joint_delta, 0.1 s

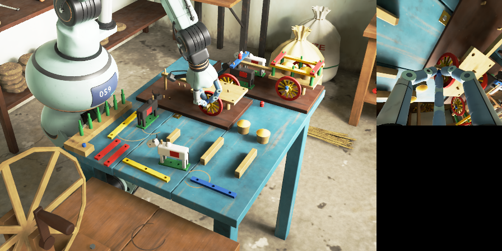R joints 9 28 105 29 44 -121, 458 -2 90, 1 31 -95, 1 95 31, 11, tips 0 -14 146, 11 6 146, -12 7 146. Torso joints 224. Base. Camera 1020 -1065 849, -41 70 -58, 86 51 -1

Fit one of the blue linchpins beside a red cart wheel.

R498493499488504513499t500500500i500500500m500500500 B500500500
